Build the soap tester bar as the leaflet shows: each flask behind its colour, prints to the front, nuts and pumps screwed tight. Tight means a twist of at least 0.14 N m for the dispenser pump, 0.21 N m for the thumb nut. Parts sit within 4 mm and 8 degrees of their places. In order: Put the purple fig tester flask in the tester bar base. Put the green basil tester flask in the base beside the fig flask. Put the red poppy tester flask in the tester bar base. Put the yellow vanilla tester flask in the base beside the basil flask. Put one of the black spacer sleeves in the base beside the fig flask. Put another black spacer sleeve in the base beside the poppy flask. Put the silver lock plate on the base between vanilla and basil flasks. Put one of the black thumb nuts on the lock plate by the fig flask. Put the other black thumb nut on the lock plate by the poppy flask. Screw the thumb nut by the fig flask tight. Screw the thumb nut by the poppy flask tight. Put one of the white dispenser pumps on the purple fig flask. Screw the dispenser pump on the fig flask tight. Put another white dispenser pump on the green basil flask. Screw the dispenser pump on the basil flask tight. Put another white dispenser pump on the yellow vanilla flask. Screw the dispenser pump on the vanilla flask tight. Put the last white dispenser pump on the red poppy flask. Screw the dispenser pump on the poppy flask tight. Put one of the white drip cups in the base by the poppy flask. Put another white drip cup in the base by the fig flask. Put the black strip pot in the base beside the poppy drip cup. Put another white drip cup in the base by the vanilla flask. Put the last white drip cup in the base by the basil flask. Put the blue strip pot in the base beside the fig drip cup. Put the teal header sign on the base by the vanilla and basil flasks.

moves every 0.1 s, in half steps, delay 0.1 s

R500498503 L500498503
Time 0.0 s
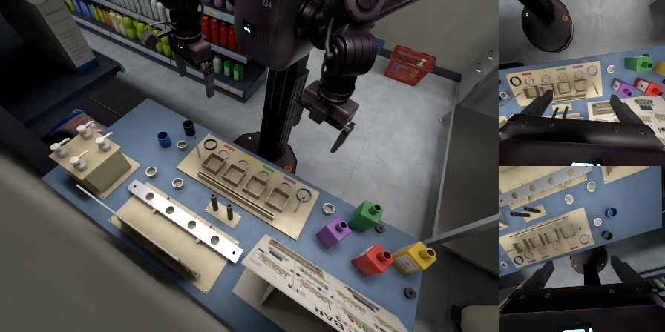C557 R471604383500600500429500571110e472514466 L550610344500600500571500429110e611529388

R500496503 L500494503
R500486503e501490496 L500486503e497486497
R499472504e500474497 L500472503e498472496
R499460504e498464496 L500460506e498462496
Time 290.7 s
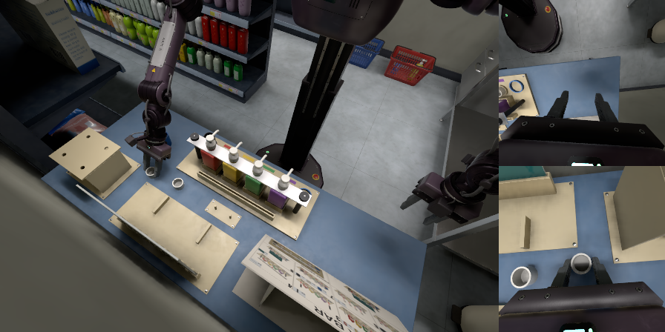C557 R422681356474587458415500553037e459575444 L618637303500600500573500431050e672546349

hold
hold
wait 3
R500474503
R502446504
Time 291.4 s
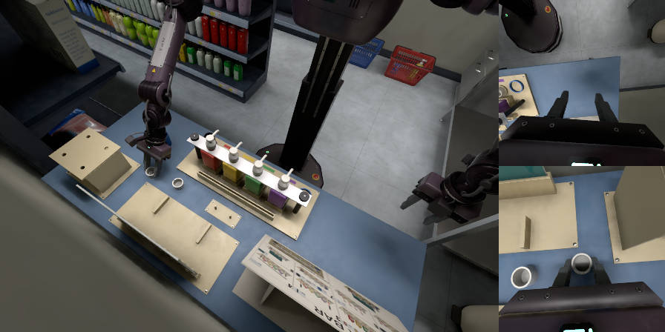C557 R422680356474587458415500553037e459575444 L618638303500600500573500431050e672546349

R505418507e474458530
R512402513500498500500e472448539
R530396526500496500500
R550400543
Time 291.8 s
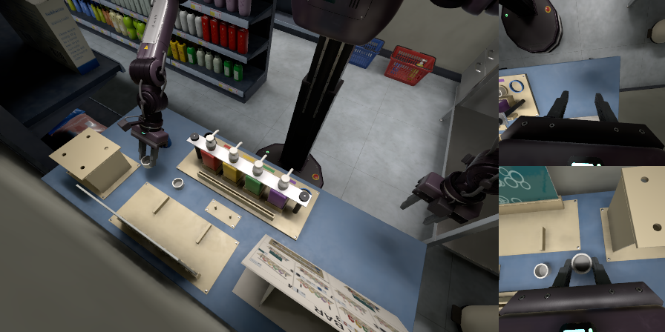C557 R424662357474587458415500552037e453566452 L618637303500600500573500432050e672546349

R570424560500498500500
R585450570500496500500
R595476577
R597492581500498497500
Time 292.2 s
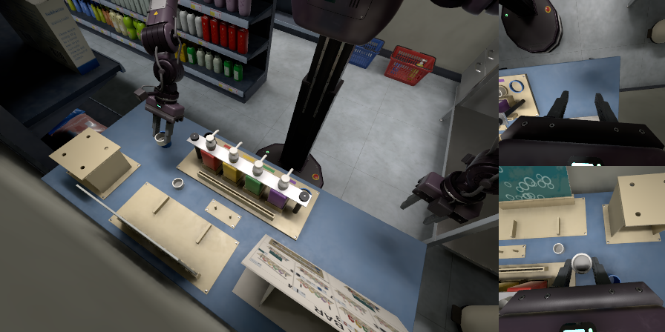C557 R440647371474586457413499550037e451558469 L618637303500600500573500431050e672546349

R598500582500498497500e508478555
R601502579501496498500e509480545
R607500563e506492529
R612500544500498500500
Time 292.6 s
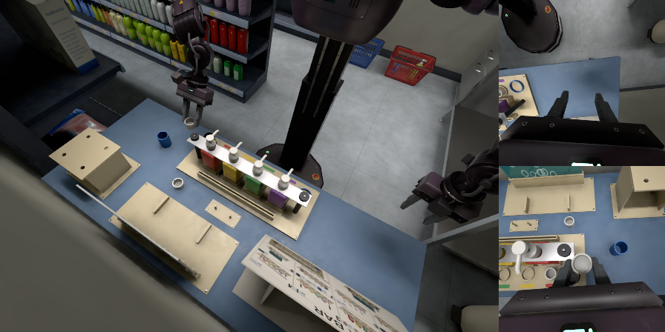C557 R462646388476587457412500548037e452553483 L618637303500600500573500431050e672547348

R614500506500498500500
R611502469500496500500
R600502436
R587500417500498500500e509572367
